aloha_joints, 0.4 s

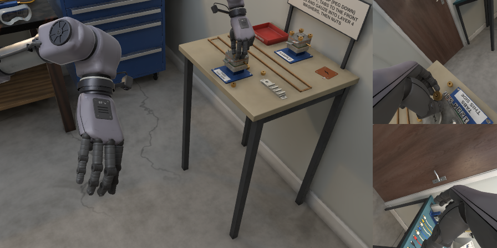R joints -17 26 135 159 94 -157, 338 -368 291, -13 -48 -87, 90 -42 9, 96, tips 15 -12 123, 26 105 124, 5 106 125, -16 106 122, -40 102 103. L joints -31 50 94 85 -36 -61, 264 468 105, -2 0 -100, -77 64 1, 21, tips 15 -28 124, 22 -65 125, 5 -64 125, -11 -40 62, -27 -38 56. Torso joints 734. Base. Camera 700 -662 797, -37 65 -66, 86 52 3
[-0.547, 0.869, 1.635, 1.477, -0.637, -1.068, 0.22, 0.015, -0.028, 0.124, 0.022, -0.065, 0.125, 0.005, -0.064, 0.125, -0.011, -0.040, 0.062, -0.027, -0.038, 0.056, -0.296, 0.459, 2.356, 2.777, 1.644, -2.732, 1.00, 0.015, -0.012, 0.123, 0.026, 0.105, 0.124, 0.005, 0.106, 0.125, -0.016, 0.106, 0.122, -0.040, 0.102, 0.103, 0.734, 0.000, 0.000, 0.000]

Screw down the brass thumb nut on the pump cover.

[-0.654, 0.691, 1.728, 0.622, -0.400, 0.012, 0.21, 0.015, -0.029, 0.124, 0.022, -0.065, 0.126, 0.005, -0.065, 0.125, -0.011, -0.040, 0.065, -0.027, -0.038, 0.059, -0.296, 0.458, 2.356, 2.776, 1.643, -2.733, 1.00, 0.015, -0.012, 0.123, 0.026, 0.105, 0.124, 0.005, 0.106, 0.125, -0.016, 0.106, 0.122, -0.040, 0.102, 0.103, 0.734, 0.000, 0.000, 0.000]
